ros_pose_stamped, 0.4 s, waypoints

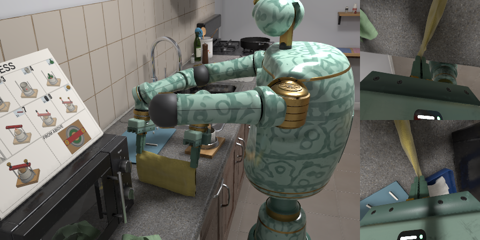R 532 36 121, 8 24 -97, 31 92 25, 2. L 315 110 122, 9 24 -97, -30 -92 -26, 2. Base. Camera 128 1126 726, 20 -90 -39, -98 -21 -4
right_pose: {position: {x: 0.5324, y: 0.0355, z: 0.1210}, orientation: {x: 0.162, y: 0.979, z: 0.123, w: 0.020}}
right_gripper: {position: 0.0020}
left_pose: {position: {x: 0.3149, y: 0.1098, z: 0.1224}, orientation: {x: -0.980, y: 0.154, z: -0.025, w: 0.127}}
left_gripper: {position: 0.0020}
base: {forward: 0.0000, left: 0.0000, turn_left: 0.000}

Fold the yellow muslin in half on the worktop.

right_pose: {position: {x: 0.5199, y: -0.0016, z: 0.0999}, orientation: {x: 0.159, y: 0.976, z: 0.146, w: 0.019}}
right_gripper: {position: 0.0000}
left_pose: {position: {x: 0.3027, y: 0.0729, z: 0.1016}, orientation: {x: -0.977, y: 0.154, z: -0.029, w: 0.148}}
left_gripper: {position: 0.0000}
base: {forward: -0.0002, left: 0.0001, turn_left: 0.000}
